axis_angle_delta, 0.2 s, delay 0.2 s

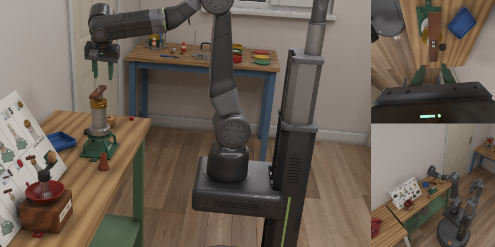R 516 -65 273, 9 -33 -94, 99 7 7, 40. Base. Camera 89 1390 737, 8 -92 -39, -99 -11 5

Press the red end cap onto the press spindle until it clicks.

position: -1.2 -8.7 -4.2; rotation: 0.33 -0.51 0.79 21.2; gripper: 4.5
base: 0.0 0.0 0.0
